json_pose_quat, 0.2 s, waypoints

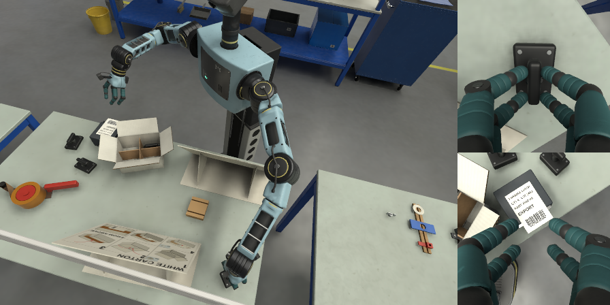R 465 -352 1015, 50 6 -87, 10 -99 0, 34, tips 19 -25 131, 19 25 131, -19 25 131, -19 -25 131. L 433 591 856, 0 0 -100, 16 99 0, 14, tips 19 16 131, 19 -14 131, -19 -15 131, -19 16 131. Base. Camera 588 641 1835, -40 -42 -81, -79 60 8
{"right": {"position": [0.465, -0.352, 1.015], "rotation": [0.016, -0.965, -0.049, -0.257], "gripper": 0.034, "thumb": [0.019, -0.025, 0.131], "index": [0.019, 0.025, 0.131], "middle": [-0.019, 0.025, 0.131], "ring": [-0.019, -0.025, 0.131]}, "left": {"position": [0.433, 0.591, 0.856], "rotation": [0.001, 0.082, 0.997, 0.001], "gripper": 0.014, "thumb": [0.019, 0.016, 0.131], "index": [0.019, -0.014, 0.131], "middle": [-0.019, -0.015, 0.131], "ring": [-0.019, 0.016, 0.131]}, "base": [0.000, 0.000, 0.000]}

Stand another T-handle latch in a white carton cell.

{"right": {"position": [0.466, -0.351, 1.015], "rotation": [0.017, -0.965, -0.050, -0.256], "index": [0.019, 0.026, 0.131]}, "left": {"position": [0.427, 0.583, 0.926], "rotation": [-0.001, 0.078, 0.997, -0.001], "gripper": 0.000, "thumb": [0.019, 0.003, 0.126], "index": [0.019, 0.004, 0.123], "middle": [-0.019, 0.004, 0.122], "ring": [-0.019, -0.004, 0.123]}, "base": [0.000, 0.001, -0.001]}
